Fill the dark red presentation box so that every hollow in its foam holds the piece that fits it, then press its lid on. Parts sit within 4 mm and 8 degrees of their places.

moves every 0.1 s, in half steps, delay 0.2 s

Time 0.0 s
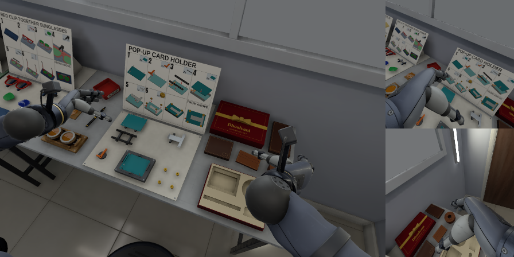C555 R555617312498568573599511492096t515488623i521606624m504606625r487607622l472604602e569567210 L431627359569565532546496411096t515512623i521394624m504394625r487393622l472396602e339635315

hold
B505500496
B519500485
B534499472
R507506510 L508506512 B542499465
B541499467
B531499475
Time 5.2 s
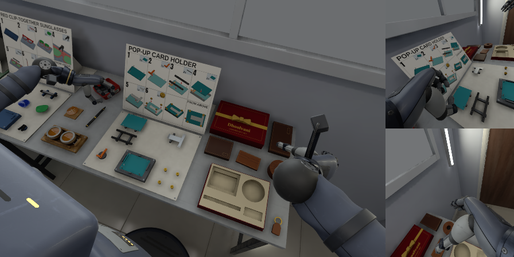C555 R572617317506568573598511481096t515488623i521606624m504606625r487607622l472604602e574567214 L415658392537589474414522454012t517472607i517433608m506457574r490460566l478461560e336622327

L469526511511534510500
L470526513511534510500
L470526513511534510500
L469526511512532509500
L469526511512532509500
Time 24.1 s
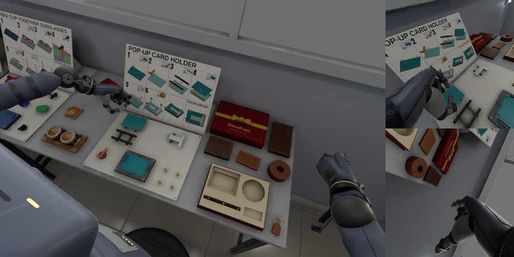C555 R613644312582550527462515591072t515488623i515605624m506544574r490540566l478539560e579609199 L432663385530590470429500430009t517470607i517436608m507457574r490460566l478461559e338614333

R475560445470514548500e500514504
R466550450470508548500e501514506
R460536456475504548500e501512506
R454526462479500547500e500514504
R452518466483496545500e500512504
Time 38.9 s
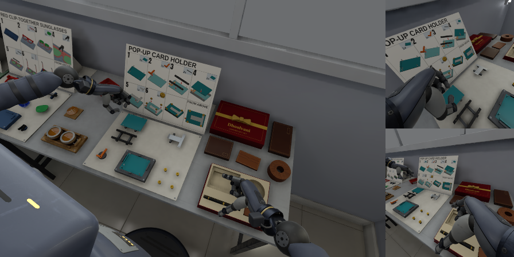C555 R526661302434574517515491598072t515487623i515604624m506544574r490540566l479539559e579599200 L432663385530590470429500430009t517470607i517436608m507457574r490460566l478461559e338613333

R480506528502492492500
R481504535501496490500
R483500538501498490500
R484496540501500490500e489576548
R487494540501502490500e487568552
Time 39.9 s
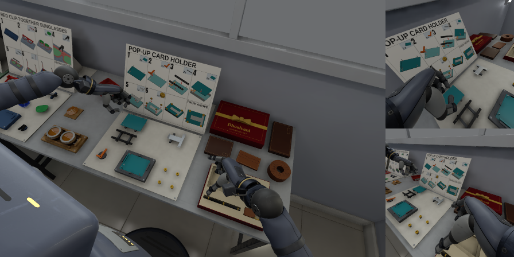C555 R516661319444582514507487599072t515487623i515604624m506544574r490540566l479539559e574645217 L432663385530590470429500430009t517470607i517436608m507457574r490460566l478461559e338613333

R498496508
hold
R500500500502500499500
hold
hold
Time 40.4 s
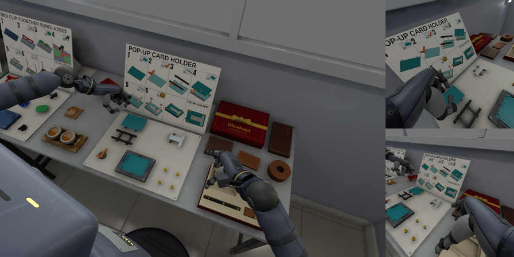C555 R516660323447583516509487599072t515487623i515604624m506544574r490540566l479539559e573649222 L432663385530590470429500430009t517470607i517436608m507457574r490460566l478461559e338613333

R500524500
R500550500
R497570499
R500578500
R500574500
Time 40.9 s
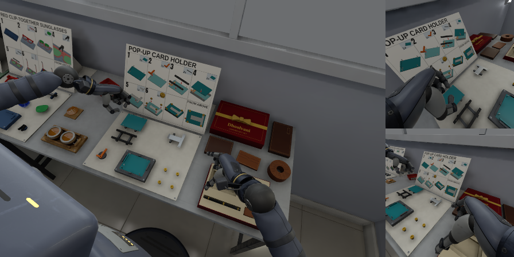C555 R516665323447583517509486599072t515487623i515604624m506544574r490540566l479539559e572650220 L432663385530590470429500430009t517470607i517436608m507457574r490460566l478461559e338613333

R500566500
R498552501
R500536500
R502522499500500500500
R505514497
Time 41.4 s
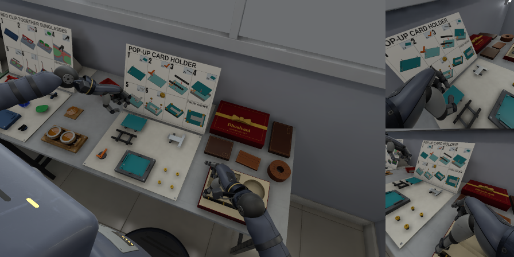C555 R515683323447583517509486599072t515487623i515604624m506544574r490540566l479539559e567656216 L432663385530590470429500430009t517470607i517436608m507457574r490460566l478461559e338613333

R510506497
R511500496
R510498497
R510500497
R510500497
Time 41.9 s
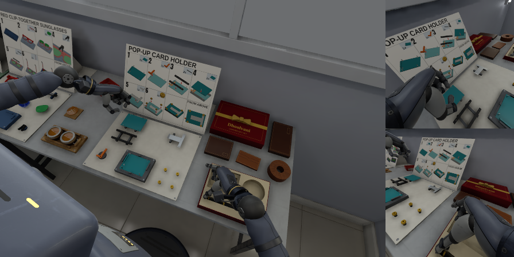C555 R517687322447583517509486599072t515487623i515604624m506544574r490540566l479539559e567655215 L432663385530590470429500430009t517470607i517436608m507457574r490460566l478461559e338613333

R510498497
R506492499
R504486500
R500476500
R500470500
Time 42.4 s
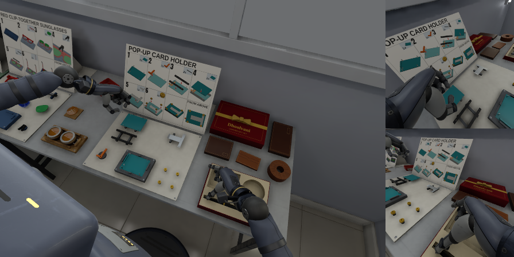C555 R519686322447583517509486599072t515487623i515604624m506544574r490540566l479539559e569653213 L432663385530590470429500430009t517470607i517436608m507457574r490460566l478461559e338613333

R500478500
hold
hold
hold
R513486506499504498500t500510501i500492501
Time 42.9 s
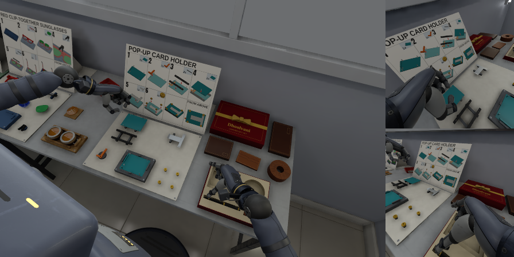C555 R519681322447583517509486599072t515487623i515604624m506544574r490540566l479539559e570651214 L432663385530590470429500430009t517470607i517436608m507457574r490460566l478461559e338613333

R531474517496508498500t500514501i500488501
R558480531492512495500t500514501i500489500
R579496544491518493500i500494499
R589504547491520493500
R590506549489520493500t500494499i500496500
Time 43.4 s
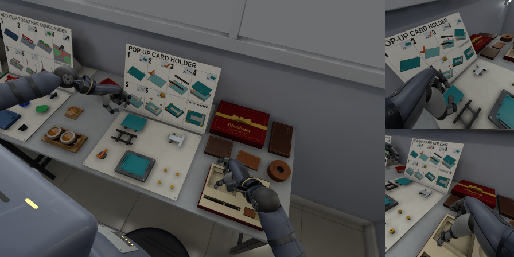C555 R529677326450585517516489598049t516503627i515591626m506544574r490540566l479539559e572650217 L431663385530590470429500430009t517470607i517436608m507457574r490460566l478461559e338613333

R590506549489522493500t500508501i501486500m500500498r500500499l500500499
R587506548490522492500t500505500i500497500m500500499r500500501l501500500
R587508548490520492500t500514499i500493500m500500498r500500498l500500498
R583512546490520492500t499496499i499509500m500500501r500500501l500500501
R565520536493516492500l500500501
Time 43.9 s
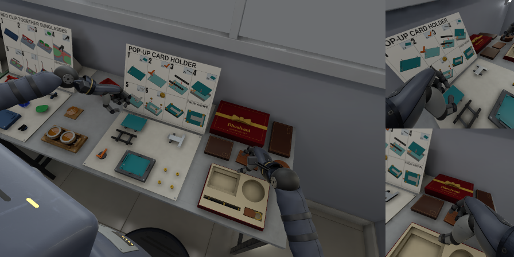C555 R553679340459590518534497594040t516508625i516582626m506544573r490540566l479539559e573650228 L432663385530590470429500430009t517470607i517436608m507457574r490460566l478461559e338613333

R544528523497512495500
R521520511498506497500
R507506503
hold
hold
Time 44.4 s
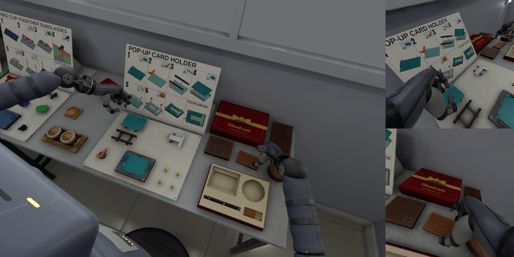C555 R566684347464592517544501590048t515504625i515590626m506544574r490540566l479539560e572651236 L432663385530590470429500430009t517470607i517436608m507457574r490460566l478461559e338613333

R500518500
R500536500502500499500
R500542500
R500538500
R500530500
R499524498
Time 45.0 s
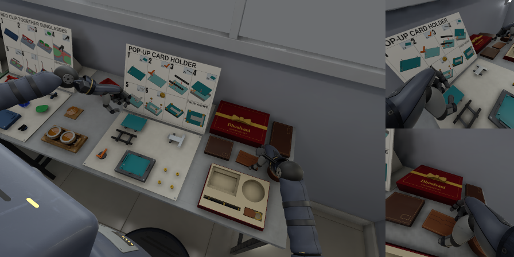C555 R567690347465592517544500590048t515503624i515590626m506544574r490540566l479539560e570653236 L432663385530590470429500430009t517470607i517436608m507457574r490460566l478461559e338613333

R500512500
Rt500501500
Rt500501500
hold
Rt500504500i500498500
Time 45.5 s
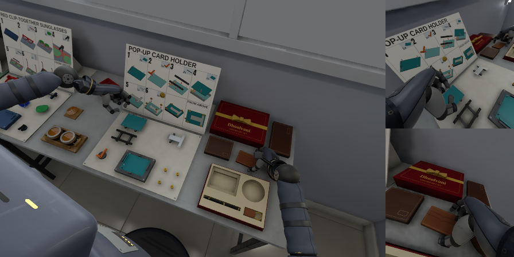C555 R567695347465592517544500590049t515503624i515590626m506544574r490540566l479539560e569655236 L432663385530590470429500430009t517470607i517436608m507457574r490460566l478461559e338613333

Rt500505500i500497500
Ri500497500
Rt500505500i500497500
Rt499506500i500497500
Ri500497500
Rt499505500i500496500
Rt499505500i500496500
R500504500i500496500
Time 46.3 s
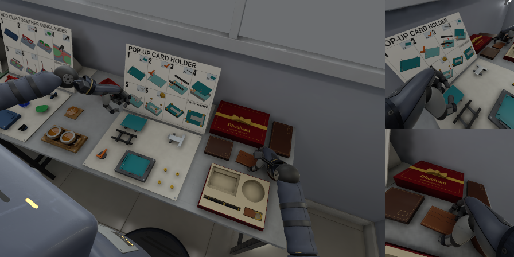C555 R567695347465592517544500590043t516507624i515585626m506544574r490540566l479539560e569655236 L431663385530590470429500430009t517470607i517436608m507457574r490460566l478461559e338613333

Rt499505500i500496500
Ri500500499
Rt499504500i500498499
Rt500508500i501493500m500500498r500500498l500500498
Rt500512500i501488500m500500497r500500497l501500497
Rm500500497r500500497
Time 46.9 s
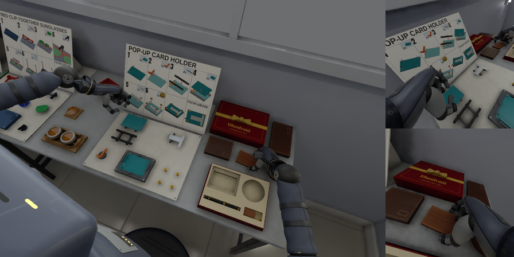C555 R567695347465592517544500590039t516509624i515582625m506544574r490540566l479539560e569655236 L431663385530590470429500430009t517470607i517436608m507457574r490460566l478461559e338613333

Rt500514499i501489499m500500497r500500497l501501497
Rm500500497r500500497
Rm500500497r500500497l500500498
Rm500500497r500500497l500500498
R500502500
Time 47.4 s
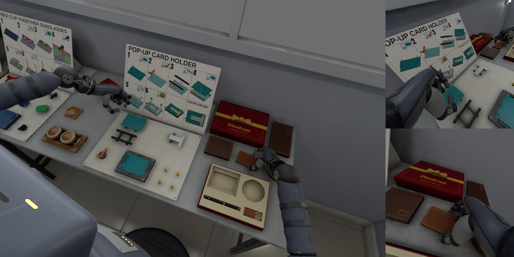C555 R567695347465592517544500590037t516510624i515580626m506544569r490540562l479540555e569655236 L431663385530590470429500430009t517470607i517436608m507457574r490460566l478461559e338613333

R500486500m500500497r500501497l500501498
R496466498
R483446487501498497500m500500497l500501498
R464442470497496495500m500501498r499501499
R446456455495494491500
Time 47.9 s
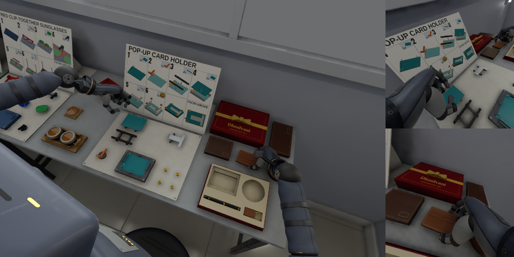C555 R566691347465592517544500590037t516510624i515580626m506544565r490541557l479540552e570654236 L432663385530590470429500430009t517470607i517436608m507457574r490460566l478461559e338613333

R432474448497492490500
R426484442496490489500r500502499l500501500
R426488442494490490500
R429492442494490490500
R434498448495492491500
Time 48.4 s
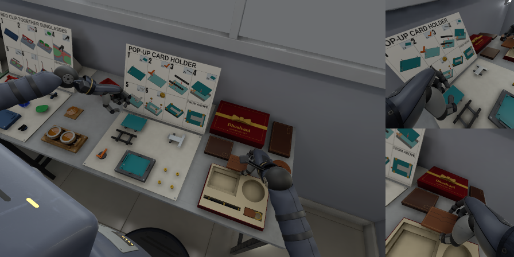C555 R552681335472595513539499592038t516510624i515580626m506545563r490542556l478541551e573650228 L432663385530590470429500430009t517470607i517436608m507457574r490460566l478461559e338613333

R454514465494494494500
R478526483496496498500
R492520495
hold
hold
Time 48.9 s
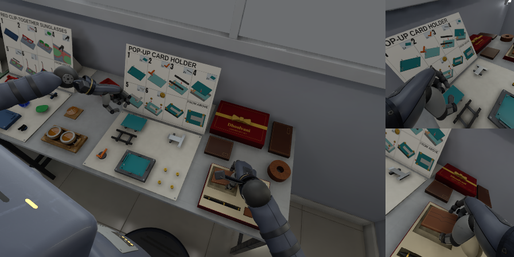C555 R538683323478597507533500594037t516510624i515580626m506545563r490543556l478542551e572651223 L431663385530590470429500430009t517470607i517436608m507457574r490460566l478461559e338613333

R499500498
hold
R502502499500500504500
R503504498501502509500
R502510499
R499514498
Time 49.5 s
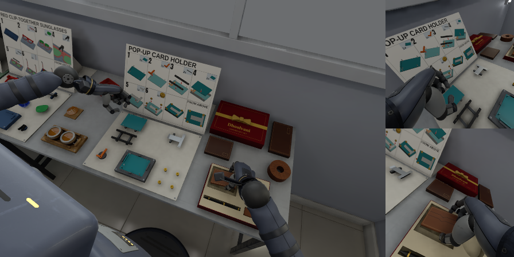C555 R537684323477597507533501595037t516510624i515580626m506545563r490543556l478542551e572651223 L432663385530590470429500430009t517470607i517436608m507457574r490460566l478461559e338613333

R500518500501500502500
R500522500
R502520499
R500514500
R500508500t502513499
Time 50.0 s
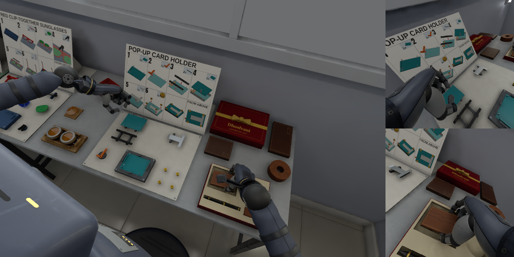C555 R538689323474596508533501594037t516510624i515580626m506545563r490543556l478542551e571652221 L432663385530590470429500430009t517470607i517436608m507457574r490460566l478461559e338613333

hold
hold
Rt501510499i500491499
Rt500503500i500497500
Rt500499500i500501500
Rt500498500i500502500
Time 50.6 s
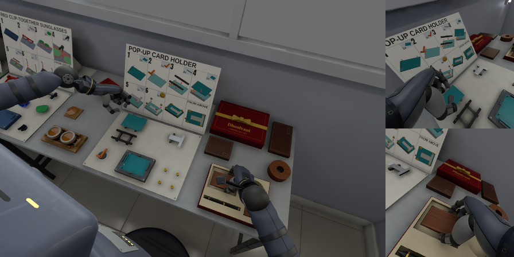C555 R538691323474596508533501594038t516510624i515580626m506545563r490543556l478542551e570653220 L432663385530590470429500430009t517470607i517436608m507457574r490460566l478461559e338613333

Rt500497500i500503500
hold
R499498498
R499492498t500497500
R500484500
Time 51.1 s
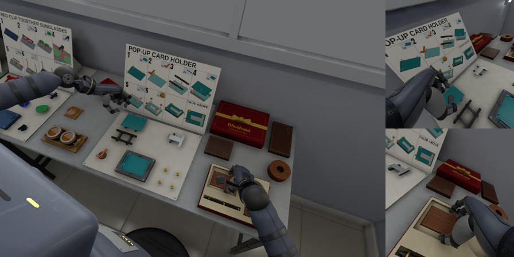C555 R538691323474596508533501594041t516509624i515583626m506545563r490543556l478542551e570653220 L432663385530590470429500430009t517470607i517436608m507457574r490460566l478461559e338613333

R500474500t500497500
R500468500t499501500i500501500m500499503r500498502l500499502
R500478500t499502500m500500506r500497504
Rm500500506r500498507l501498505
Rm500500506l501499503
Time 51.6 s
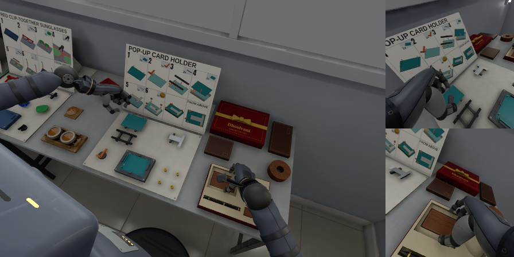C555 R537685323474596508533501594044t516506624i515584626m506545564r490543556l478542551e571651221 L432663385530590470429500430009t517470607i517436608m507457574r490460566l478461559e338613333

Rt500501500m500499505r500499503l501498503
R501496502t500496500i500506500m500499504r500500502l501499503
R499484514502500503500t500487500i500514500r500500502
R497472530504500507500t500485500i500516499r500500502
R495478559506500515500l500500501
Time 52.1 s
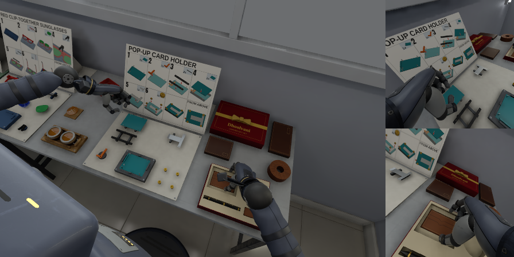C555 R538684323474596508533501594043t515507624i515586626m506544573r490540564l479539557e572651221 L432663385530590470429500430009t517470607i517436608m507457574r490460566l478461559e338613333

R493490583509500523500r500500501l500500501
R492498596508498525500t500499500
R492500596508500525500
R492500596511500526500
R493504590512500523500
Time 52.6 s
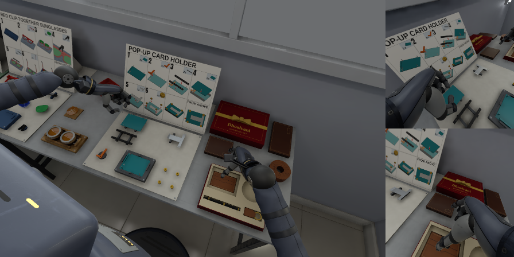C555 R536680340459590513533501595066t515492624i515602625m506543574r490540566l479539559e569656235 L432663385530590470429500430009t517470607i517436608m507457574r490460566l478461559e338613333

R494516569508500518500
R496524544505502513500
R499518522504502507500
hold
hold
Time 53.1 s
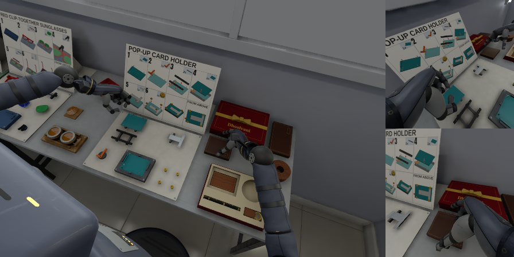C555 R533682361442580519532501595066t515492624i515602625m506543574r490540566l479539559e561661250 L432663385530590470429500430009t517470607i517436608m507457574r490460566l478461559e338613333

hold
R500518500e501500497
R501534502
R500540500
R500536500
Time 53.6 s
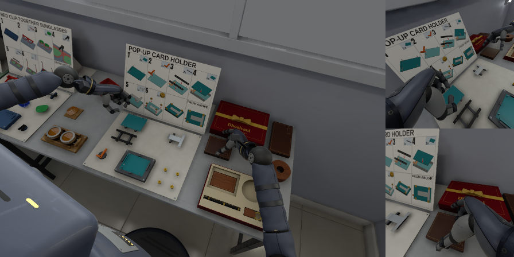C555 R533685362442579520533500595066t515492624i515602625m506543574r490540566l479539559e561662250 L431663385530590470429500430009t517470607i517436608m507457574r490460566l478461559e338613333

R500528500
R500522500
R500512500
hold
hold
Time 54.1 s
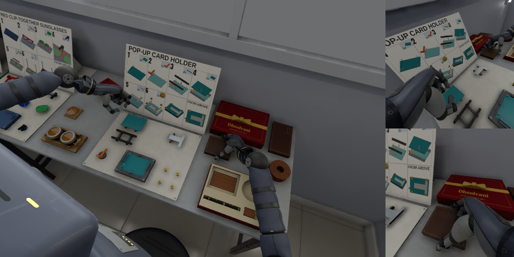C555 R533693362442579520532500595066t515492624i515602625m506543574r490540566l479539559e559664249 L432663385530590470429500430009t517470607i517436608m507457574r490460566l478461559e338613333

Rt500505500i500493500
hold
Rt500504500i500494500
Ri500497501
Rt500510502i500490502m500500498r500500498l500501499
Rt501517503i501484502m500500497r500500497l501500497
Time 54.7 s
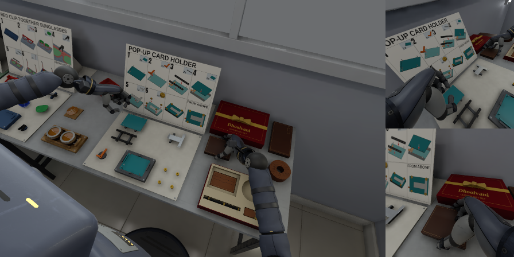C555 R533694362442579520533500595060t515495624i515596625m506543574r490540566l479539559e559664249 L432663385530590470429500430009t517470607i517436608m507457574r490460566l478461559e338613333

Rt501519502i501482501m500500497r500500497l501500497
Rm500500497r500500497l501500497
Rm500500497r500500497
Rm500500497r500500497l500500498
Rm500500497r500500497l500500498
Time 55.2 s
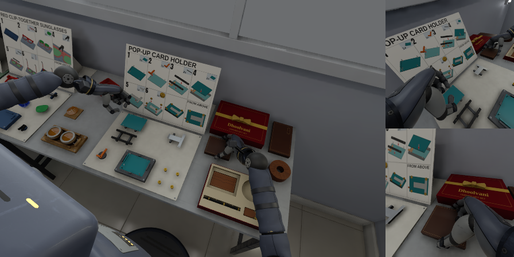C555 R533694362442579520533500595057t515497625i515594626m506544569r490540562l479539555e559664249 L432663385530590470429500430009t517470607i517436608m507457574r490460566l478461559e338613333

R500490500
R500472500m500500497r500501497l500501498
R502452487
R502442464499500498500
R503452438498500497500m500501498r500501499l500501499
R502472417500500496500
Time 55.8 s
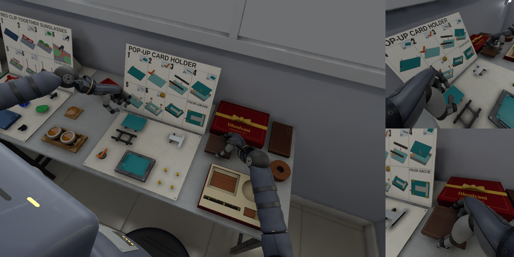C555 R533688361442579520533500595057t515497625i515594626m506544565r490541557l479540552e560663249 L432663385530590470429500430009t517470607i517436608m507457574r490460566l478461559e338613333

R502486406500500496500
R503492403498500497500r499501499l500501499
R502494406498500497500
R502498410498498497500
R502508429
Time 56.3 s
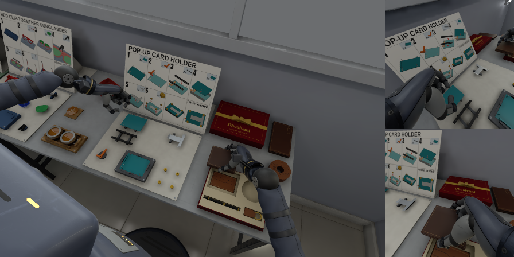C555 R534681340446582520534499594058t515497625i515594626m506545563r490542556l478541551e567658229 L432663385530590470429500430009t517470607i517436608m507457574r490460566l478461559e338613333

R501524458497500499500
R500526481
R501514495
hold
hold
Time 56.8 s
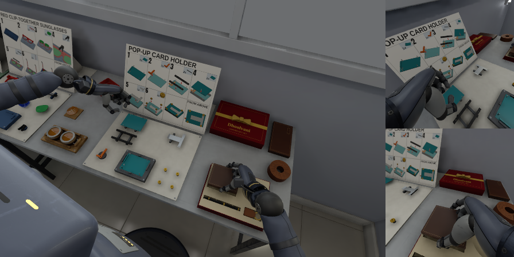C555 R534684324447583519534500594058t515497625i515594626m506545563r490542556l478542551e570651213 L432663385530590470429500430009t517470607i517436608m507457574r490460566l478461559e338613333

hold
R497502499
R497504499501500497500
R497508499
R500512500
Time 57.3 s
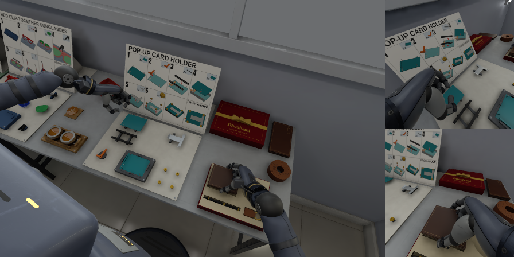C555 R534685324447583519533500594058t515497625i515594626m506545563r490542556l478542551e570651213 L432663385530590470429500430009t517470607i517436608m507457574r490460566l478461559e338613333

R500514500
R500512500
hold
hold
hold
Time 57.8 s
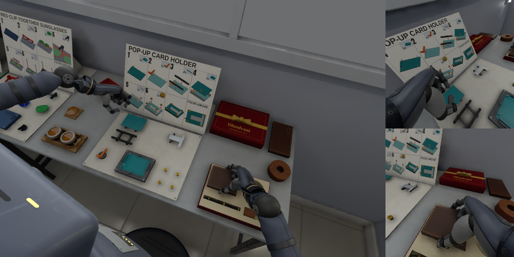C555 R534688324448583519533500594058t515497625i515594626m506545563r490542556l478542551e569653213 L432663385530590470429500430009t517470607i517436608m507457574r490460566l478461559e338613333

R500500500t500509501i500491501
Rt500499500i500499500
Rt500499500i500502500
Rt500498500i500503500
Rt500498500i500503500
Ri500504500m500500501r500500501l500500501
Rm500499505r500500503l500498504
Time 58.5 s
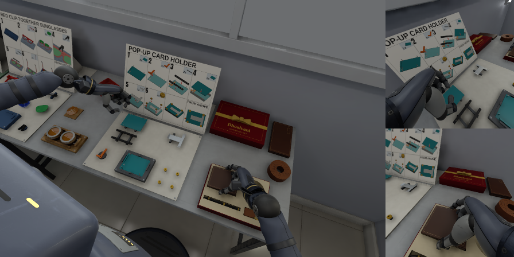C555 R534688324448583519533500594062t515494624i515597625m506545563r490542556l478542551e569653213 L432663385530590470429500430009t517470607i517436608m507457574r490460566l478461559e338613333

Ri500502500m500498507r500499503l501497504
R499496498m500499507r500498506l501499503
R499488498t500499500m500500506r500500504
R500480500r500500503l500500502
R500470500r500500502
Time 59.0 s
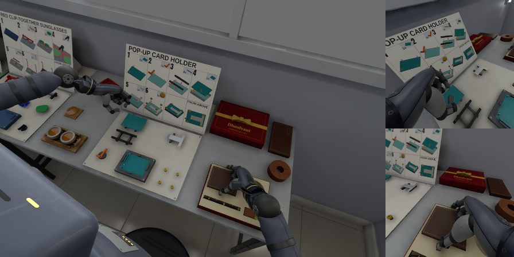C555 R534688324448583519533500594065t515492624i515601625m506543570r490541560l478540555e569653213 L432663385530590470429500430009t517470607i517436608m507457574r490460566l478461559e338613333

R500472500r500500502l500500502
Rm500500501r500500502
R500496500r500500502l501500502
hold
hold
